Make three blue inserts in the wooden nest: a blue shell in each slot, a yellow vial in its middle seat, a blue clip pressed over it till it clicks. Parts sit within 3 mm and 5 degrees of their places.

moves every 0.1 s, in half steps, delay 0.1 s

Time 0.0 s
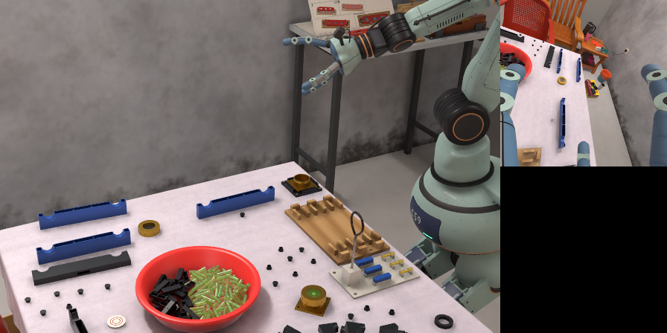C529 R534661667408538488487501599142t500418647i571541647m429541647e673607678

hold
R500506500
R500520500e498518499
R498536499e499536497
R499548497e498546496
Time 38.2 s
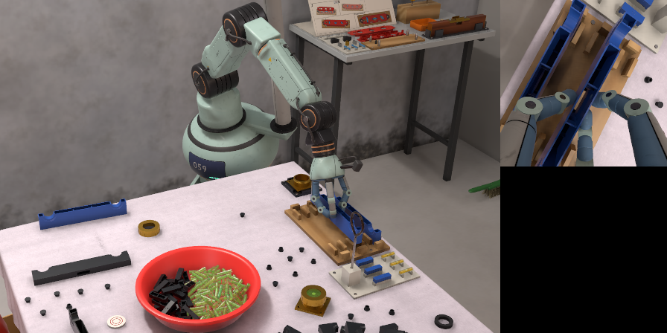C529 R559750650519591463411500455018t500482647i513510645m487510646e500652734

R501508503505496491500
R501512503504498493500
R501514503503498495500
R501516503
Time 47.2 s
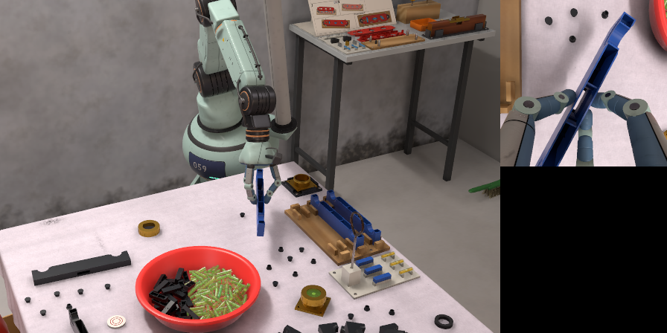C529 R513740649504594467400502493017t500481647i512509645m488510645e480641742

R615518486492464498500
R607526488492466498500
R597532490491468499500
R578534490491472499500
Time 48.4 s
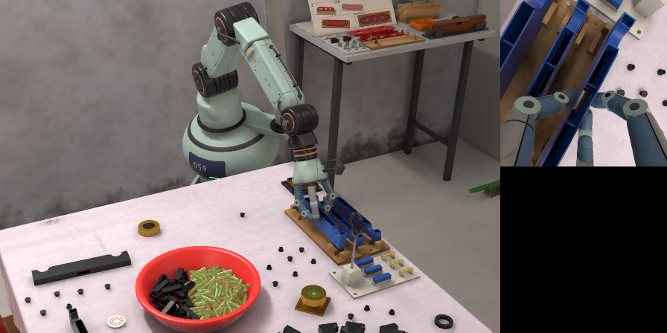C529 R548750645521590463411502455017t500481647i512509645m488510645e494651733

R499510497502498492500
R498514499
R499516502
R500520500500498500500
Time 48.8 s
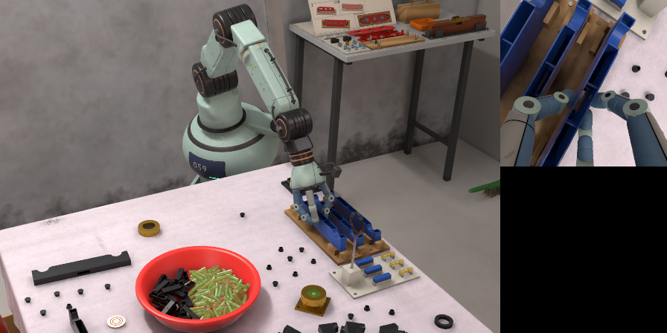C529 R547753645526590465412507454017t500481647i512509645m488510645e493652732

R500522500
R500514500
hold
hold
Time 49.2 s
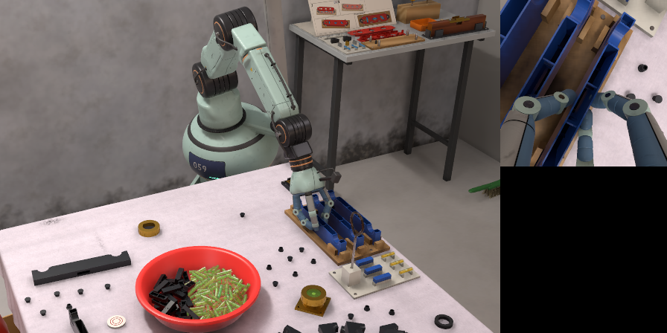C529 R548756645526590465412507453017t500481647i512509645m488510645e493654731

Rt500507497i497496498m502496498
Rt500498499i505500500m494500501
Rt500489500i514505502m486505502
Rt500486500i517507502m483507502
Rt500488500i515507501m485507501
Rt500494500i508504500m493504500
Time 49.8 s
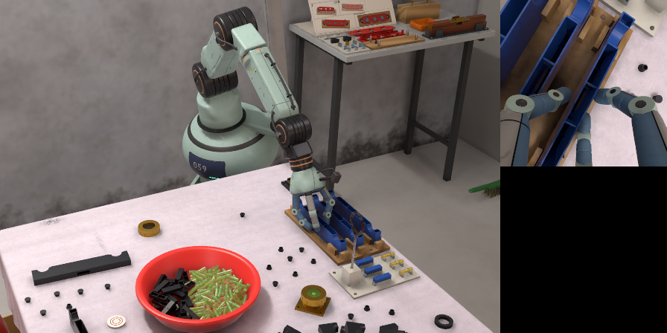C529 R548756645526590465412507453037t500472647i522513646m478513646e493654731

Ri503502500
hold
R500488500
R500466500
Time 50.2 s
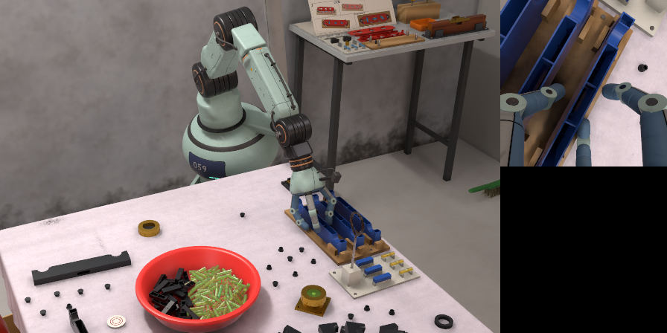C529 R548756645526590465412507453051t500466647i529517647m471516646e493654731

R492456518
R475458550
R461466579
R453468595
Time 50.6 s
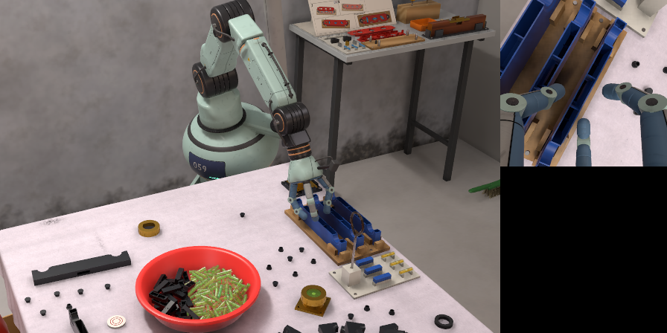C529 R545748650526590465412507453052t500466647i529517647m471517646e490648736

R453474595
R455476592
R462480577
R471486557
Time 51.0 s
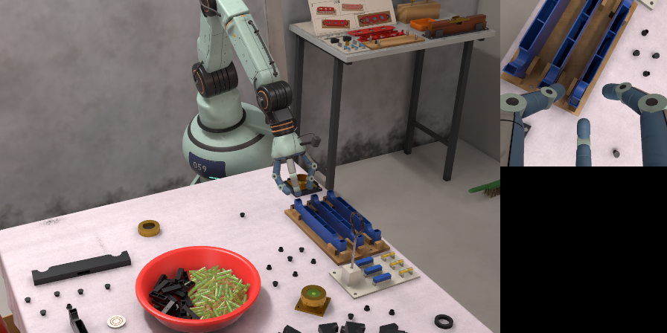C529 R535742670526589464412507453052t500466647i529517647m471517646e481635752

R482492534
R494496515
hold
R500500500
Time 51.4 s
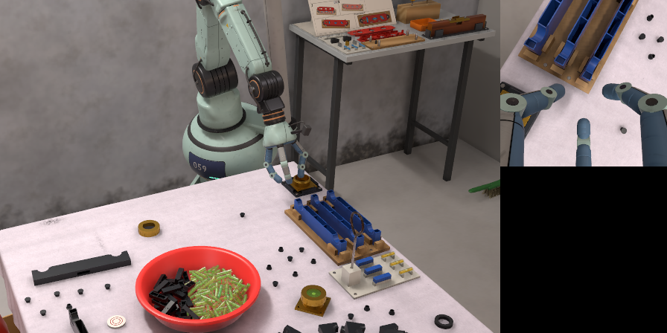C529 R531740678526590464412507453052t500466647i529517647m471517646e477631759

hold
B498501499
B492502497
B483504495
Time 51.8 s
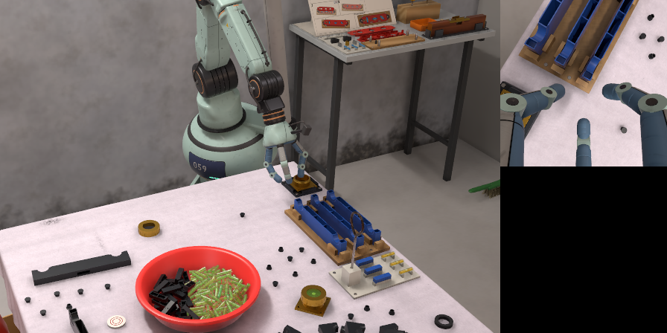C529 R531740678526590465412507453052t500466647i529517647m471517646e477631759

B475506492
B467509489
B460511487
B453513484
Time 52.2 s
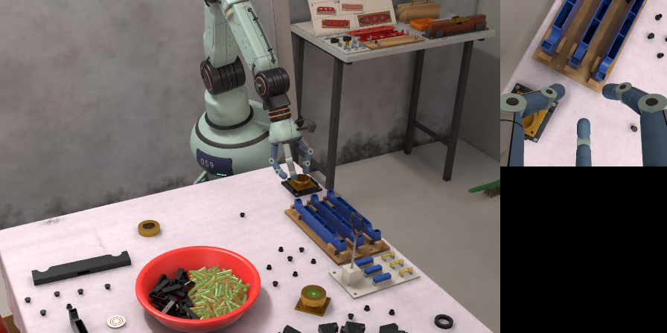C529 R535740684525590464411507455052t500466647i529517647m471517646e483631766

B446514482
B442515481
B438517479
B436518478
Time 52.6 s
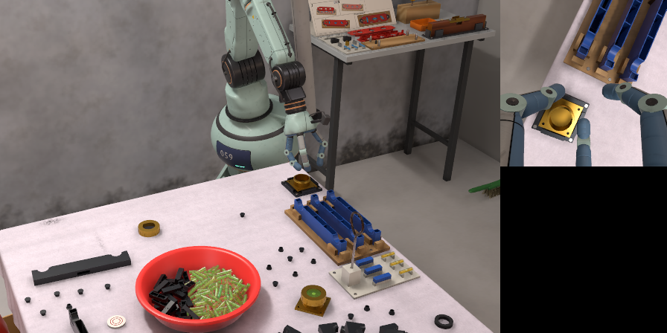C529 R547740697524590463409507460052t500466647i529517647m471517646e499631782

B433518478
B432518478
B432519477
B434518477
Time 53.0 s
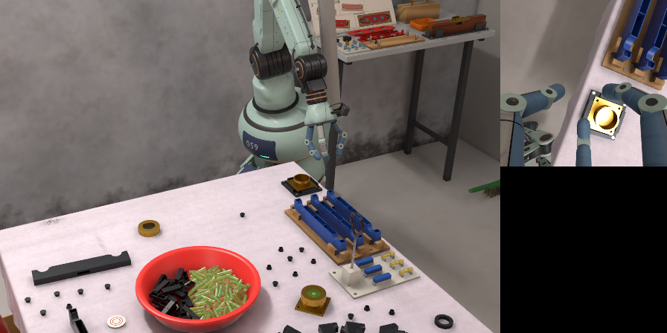C529 R562740713521590461406507466052t500466647i529517647m471517646e520631800

B438517479
B441516480
B446515482
B451513484
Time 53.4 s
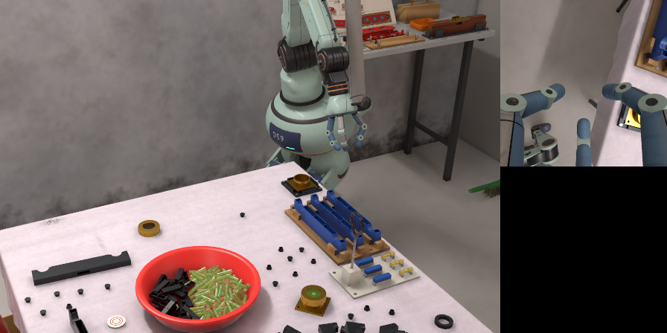C529 R578740727518590460404507472052t500466647i529517647m471517646e541631817

B458511486
B464509488
B472508490
B480505493
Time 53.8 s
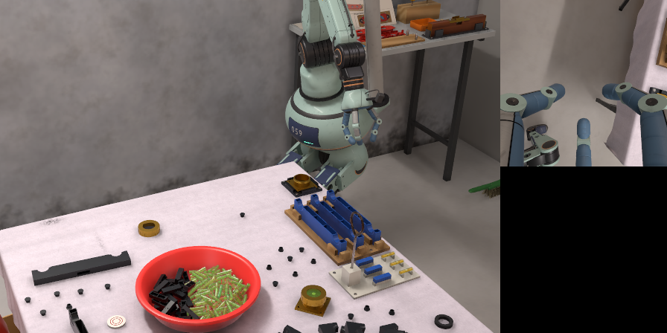C529 R589740736516590459403507476052t500466647i529517647m471517646e557631827

B489503496
hold
B501502500
B502504499
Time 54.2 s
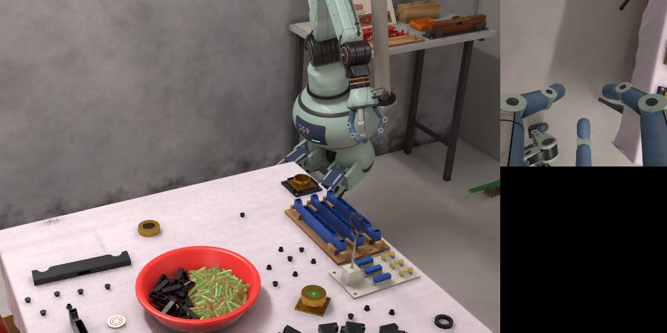C529 R592740738516590459403507478052t500466647i529517647m471517646e561631830

B502508498
B503511496
B503514496
B504516495
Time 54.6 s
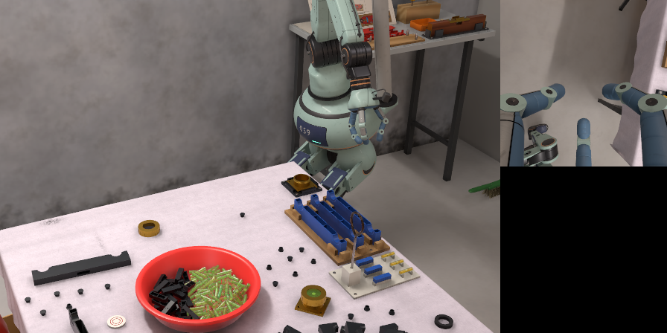C529 R593740735516590459403507478052t500466647i529517647m471517646e562631827

B505518494
B506521493
B507524493
B508526492
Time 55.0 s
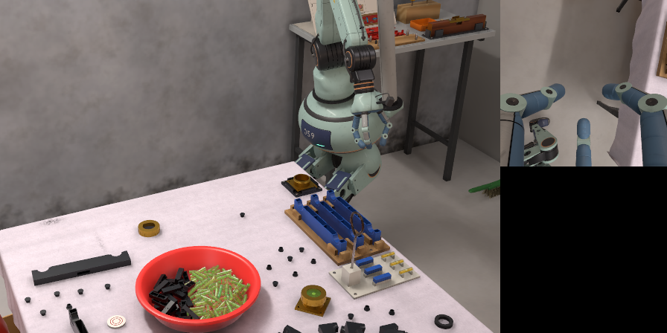C529 R594740728515590459402507480052t500466647i529517647m471517646e566631820

B508528491
B509530491
B510531490
B510533489
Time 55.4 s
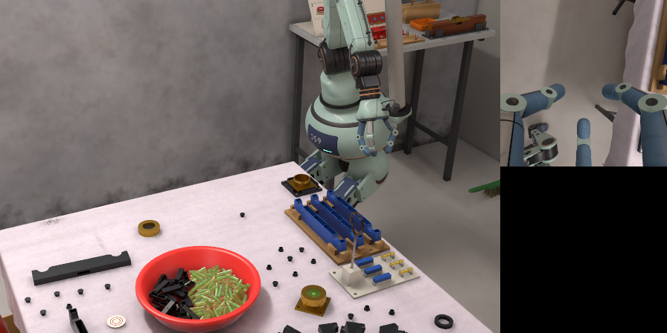C529 R597740716514590458402507482052t500466647i529517647m471517646e570631809

B510535489
B511537489
R501502498 B511537489
B511538488
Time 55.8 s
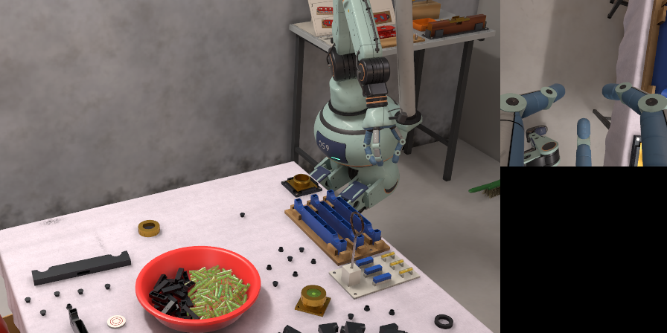C529 R599740701512590458401507486052t500466647i529517647m471517646e575631795

B512539488
B512540487
B512540487
B512540487
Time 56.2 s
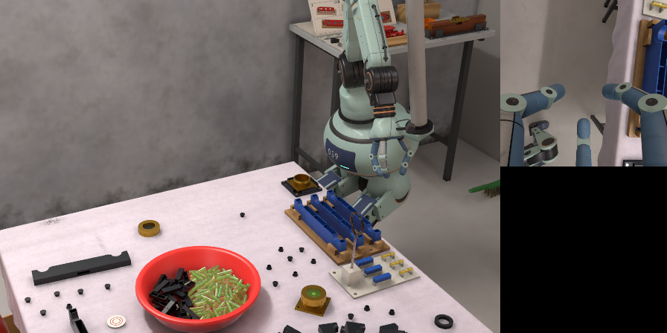C529 R600740684511590457401507489052t500466647i529517647m471517646e581631779

B512539488
B512539488
B512539488
B511538488
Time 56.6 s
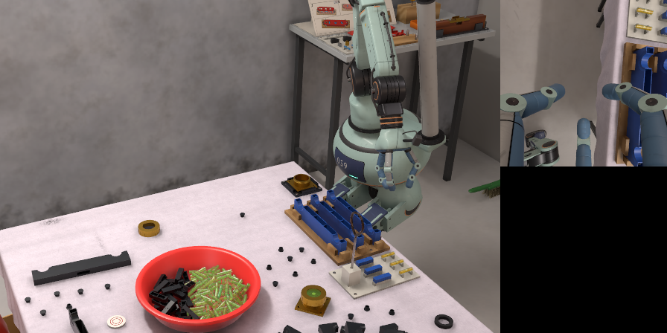C529 R601740666509590457400507493052t500466647i529517647m471517646e585631762

B511537488
B511536489
B510535489
B510533490
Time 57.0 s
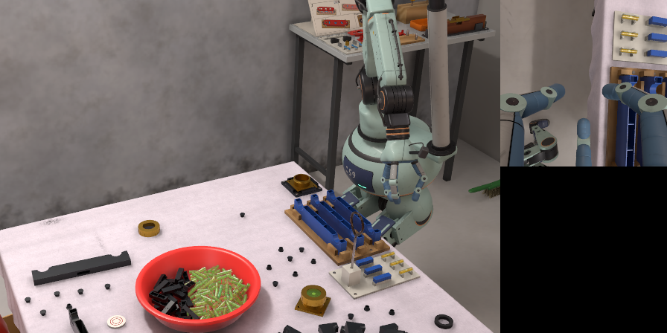C529 R602740650508590457400507497052t500466647i529517647m471517646e589631746

B509532490
B509530491
B508527491
B508525492
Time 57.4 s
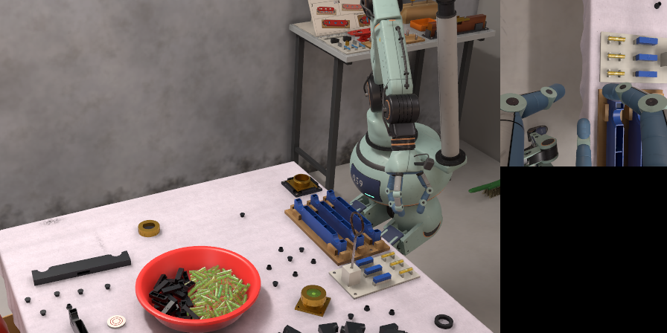C529 R602740636506590457400507500052t500466647i529517647m471517646e592631733

B507523493
B506521494
B505519494
B505516495
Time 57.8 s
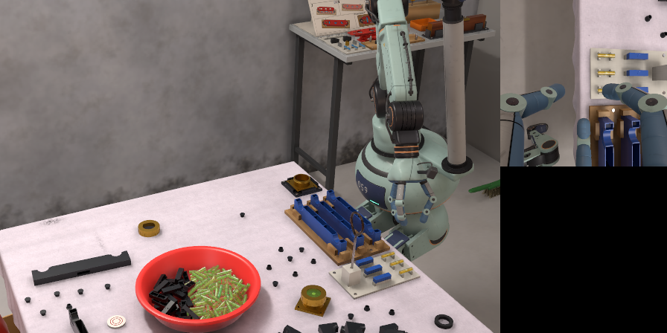C529 R602740626506590456400507502052t500466647i529517647m471517646e594631722

B504513496
B503510497
B502507497
B501504498
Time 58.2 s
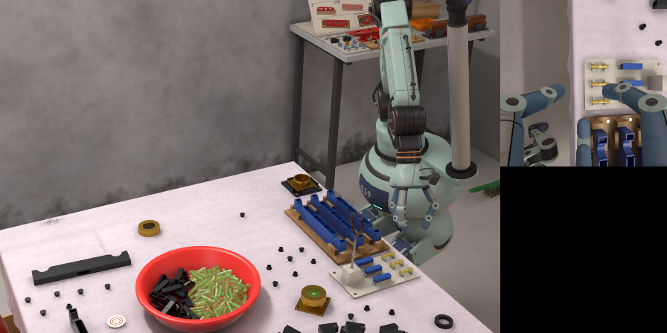C529 R602740620505590456400507503052t500466647i529517647m471517646e595631717

hold
hold
hold
hold
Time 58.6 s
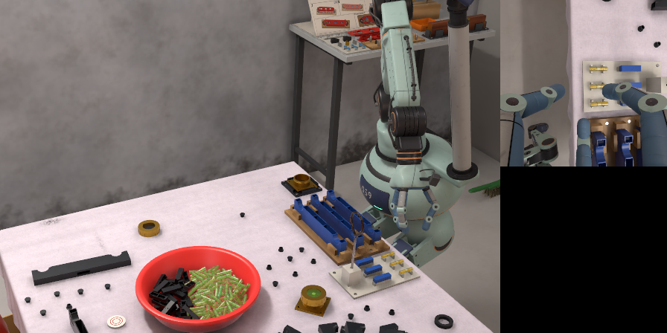C529 R601740619505590456400507504052t500466647i529517647m471517646e595631716

hold
R492500498501490503500
R485502494500476507500
R479504492500464512500
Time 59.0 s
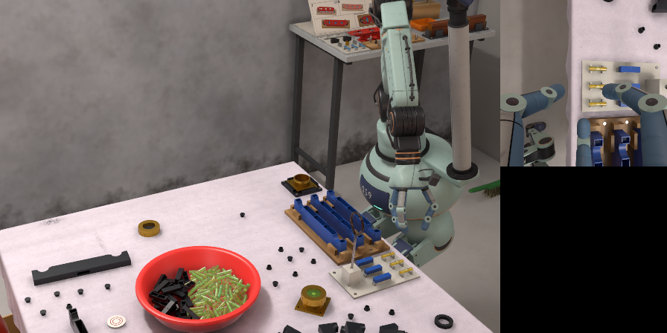C529 R600740619506590457400505498052t500466647i529517647m471517646e595631716

R475508492499456513500
R473512491498450515500
R475518492497446517500
R477522491497444517500
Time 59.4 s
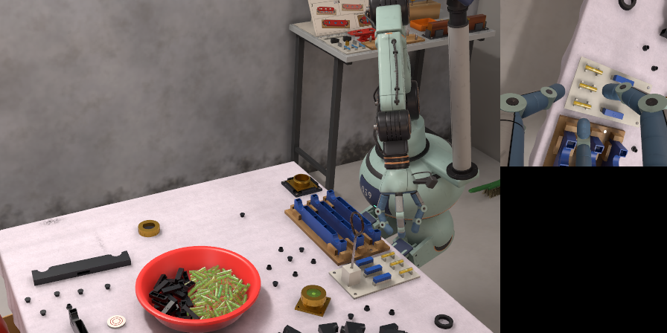C529 R595742617511590459407495465052t500466647i529517647m471517646e593633713

R482526492495444516500
R485528494495446516500
R489528496494452515500
R492524498496462511500
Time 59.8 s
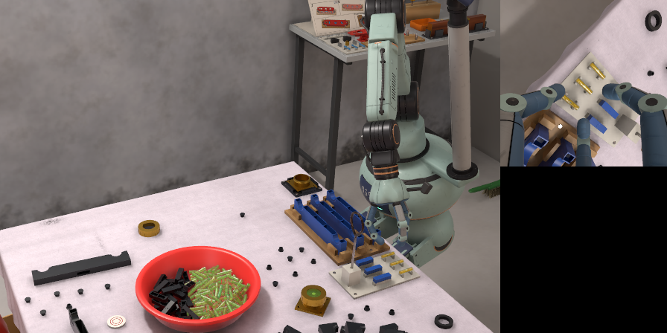C529 R592748615516591461429484431052t500466647i529517647m471517646e590636708

R494518499496472507500
R497510498498484503500
hold
hold
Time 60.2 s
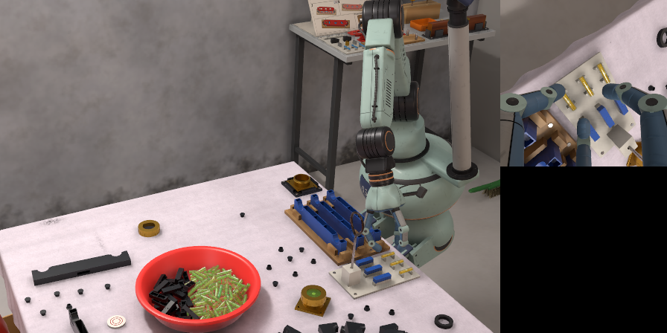C529 R590751615519591462443479421052t500466647i529517647m471517646e588638705

hold
R501514503
R501528503500502500500
R500530500
R500522500
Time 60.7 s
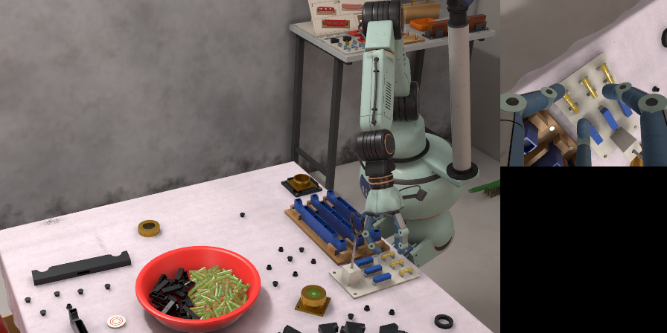C529 R591754615519591462442479421052t500466647i529517647m471517646e588639703

R500512500
hold
hold
hold
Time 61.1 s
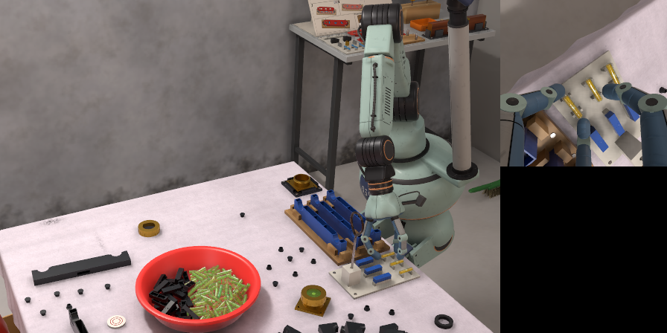C529 R591757615519591462442479421052t500466647i529517647m471517646e587641702

Rt500505500i496497500m504498500
hold
Rt500505500i496497500
Rt500505500i495497500m504498500
Rt500501500i495498500m499500500
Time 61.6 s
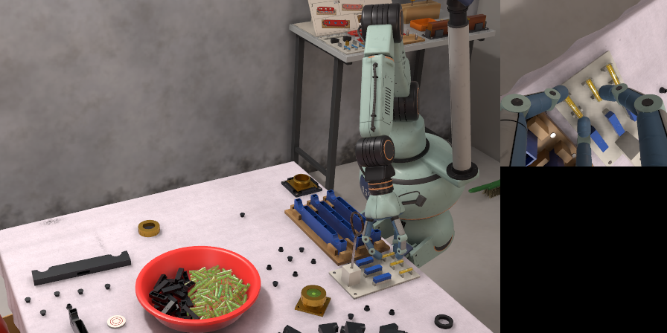C529 R591757615519591462442479421043t500471647i526514647m474516646e587641702

Rt500503499i496498499m504497499
hold
Rt500505498i497498498m506496498
Ri498499499
